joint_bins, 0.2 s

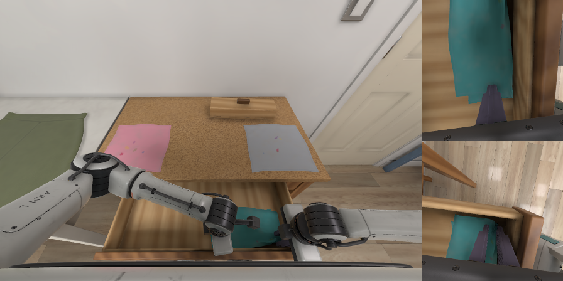R joints 53 64 -105 137 -139 72 -6, 215 -233 696, 0 0 -100, -100 1 0, 18. L joints 57 8 -105 109 52 -84 25, 232 -24 686, 1 0 -100, -99 -12 0, 0. Torso joints 335. Base. Head 0 50. Camera 147 0 1300, 64 0 -77, 0 -100 0

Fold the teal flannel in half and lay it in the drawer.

128 128 128 128 128 128 128 36 128 128 128 128 128 128 128 0 128 128 128 128 128 128
